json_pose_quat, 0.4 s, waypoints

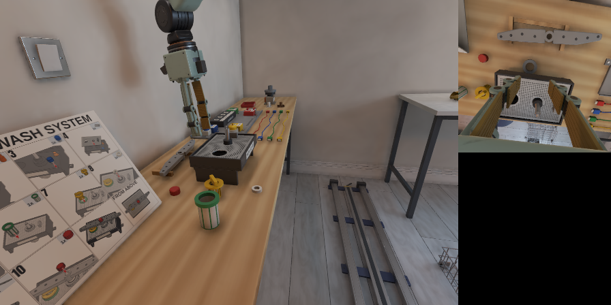R 764 -377 954, -12 0 -99, 1 -100 0, 71. Base. Camera 426 307 1162, 31 -87 -39, -95 -30 -7
{"arm": {"position": [0.764, -0.377, 0.954], "rotation": [0.001, 0.998, 0.003, -0.062], "gripper": 0.071}, "base": [0.000, 0.000, 0.000]}

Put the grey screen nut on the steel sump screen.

{"arm": {"position": [0.790, -0.353, 0.894], "rotation": [-0.001, 0.997, 0.004, -0.075], "gripper": 0.074}}
